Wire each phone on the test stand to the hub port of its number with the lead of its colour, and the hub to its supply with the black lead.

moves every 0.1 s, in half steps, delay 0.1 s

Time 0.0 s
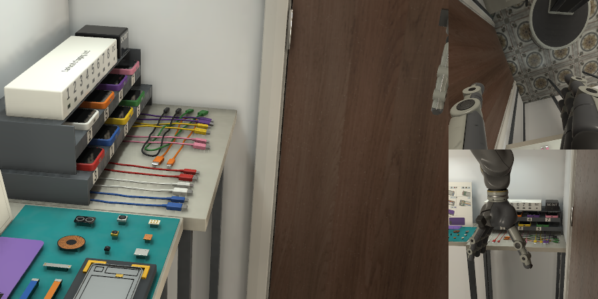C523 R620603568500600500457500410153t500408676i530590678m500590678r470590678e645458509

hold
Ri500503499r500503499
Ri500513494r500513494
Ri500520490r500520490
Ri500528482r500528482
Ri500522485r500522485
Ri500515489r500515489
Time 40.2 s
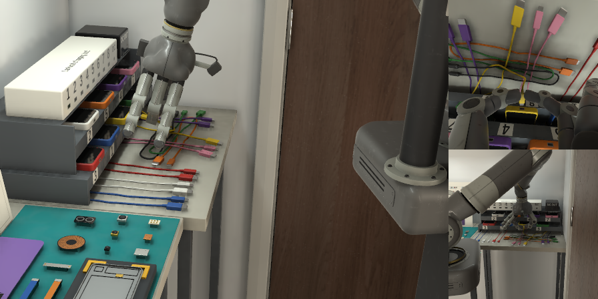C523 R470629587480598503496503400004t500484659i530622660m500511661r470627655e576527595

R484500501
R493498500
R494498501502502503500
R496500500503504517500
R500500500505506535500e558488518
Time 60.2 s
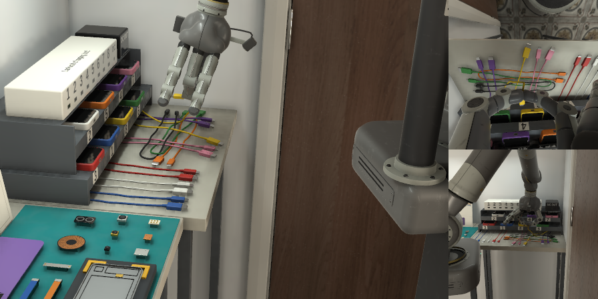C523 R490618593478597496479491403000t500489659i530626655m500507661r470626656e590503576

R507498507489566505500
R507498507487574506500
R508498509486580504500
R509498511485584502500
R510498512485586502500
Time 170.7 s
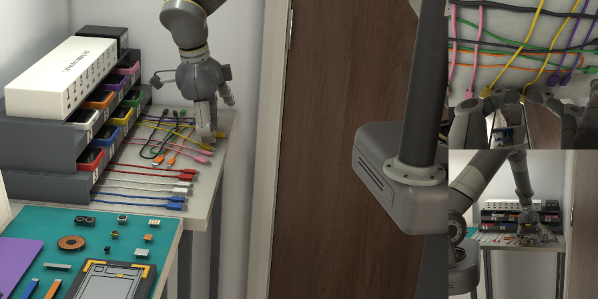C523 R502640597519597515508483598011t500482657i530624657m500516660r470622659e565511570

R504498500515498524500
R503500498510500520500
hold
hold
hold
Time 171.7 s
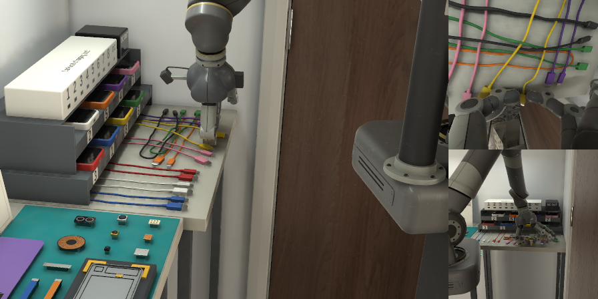C523 R502640597505597524511475596012t500482657i530624657m500516660r470622659e569505566

hold
hold
hold
R500500500t500501501r500502498
Rt500505500m500495500
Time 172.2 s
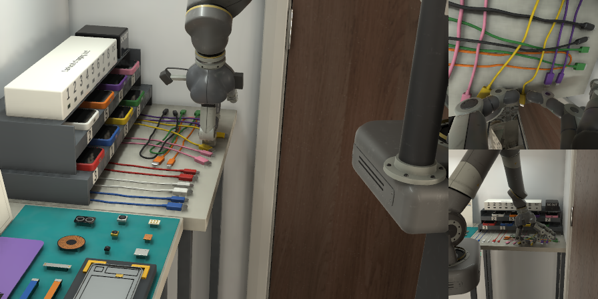C523 R502640597505596527511473596012t500482657i530624657m500516660r470622659e569505565

hold
Rt500505500r500503497
Rt500504500m500500501
hold
Rt500503500m500500499
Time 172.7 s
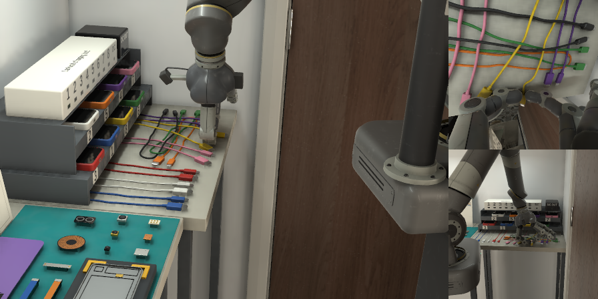C523 R502640597505596527511473596004t500487658i530624657m500514661r470621660e569505565

Rt500504500
Rt500501499i500499501m500493497r500503497
Rt500505496i500495505m500485492r500500499
Rt500509493i500493506m500477486r500496503
Rt500510493i500493506m500479486r500494505
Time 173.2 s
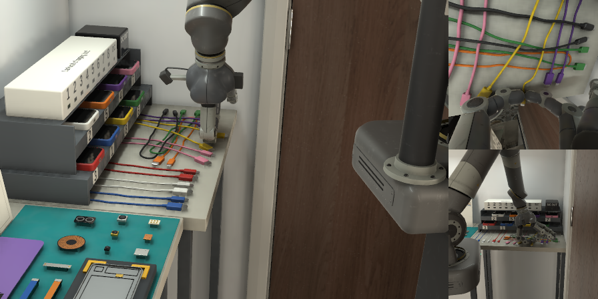C523 R502640597505596527511473596000t500491656i530623659m500509659r470618663e569505565

Rt500511494i500492506m500480487r500494504
Ri500492506m500481488r500496503
Ri500492506r500497502
Ri500492505m500480488r500495503
Ri500492505r500497502
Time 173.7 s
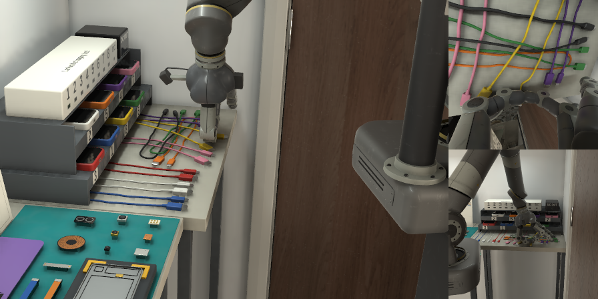C523 R502640597505596527511473596000t500492655i530611668m500509658r470610669e569505565

Ri500493504r500497502
Ri500493504m500480487r500496502
Rt500511494i500494503r500497501
Ri500495502r500498501
Ri500496502r500497502
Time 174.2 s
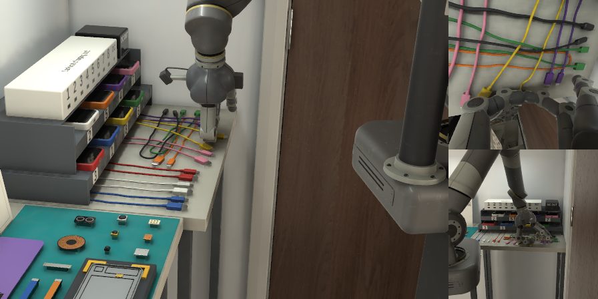C523 R502640597505596527511473596000t500492655i530600674m500508658r470604672e569505565

R500500500t500508495i500501499m500483489r500499500
Rt500500499i500513492m500493495r500509494
R499498498t500492502i500523485m500504500r500518487
R501498497t500490503i500522485m500508502r500520486
R501498497i500516488r500514489
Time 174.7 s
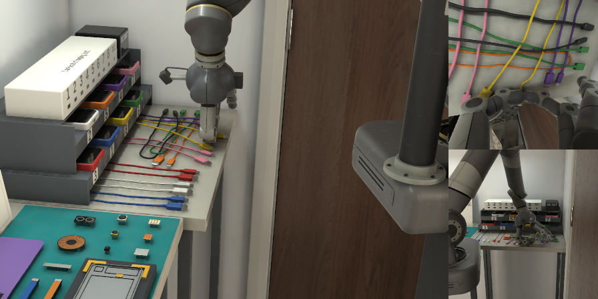C523 R502640597505596527511473596002t500487656i530617663m500511659r470618663e569505565

hold
R499500498m500502500
R501502497497500499500i500501499r500503497
R501504497t500499500
R500506500
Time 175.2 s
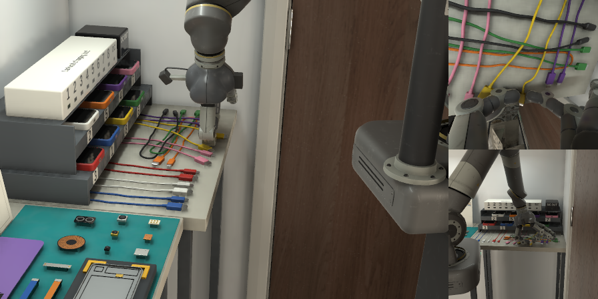C523 R502640596505596526511474596011t500482658i530625657m500516660r470621660e569505565

R500504500
hold
Rr500504496
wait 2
R500504500496500500500t500500501m500499500r500503497
R498504501494500501500t500502499i500497502m500497498r500501499
